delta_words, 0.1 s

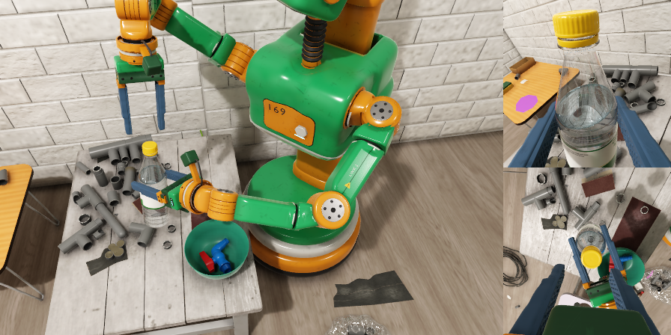R -215 506 564, -8 97 -23, 91 17 38, 52. L -232 651 545, -77 32 55, 62 21 75, 59. Camera 839, 0 75 66, 100 0 0

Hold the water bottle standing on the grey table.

R right 1 down 1 away 1 tipright 1 L near 1 tipnear 1 close 10
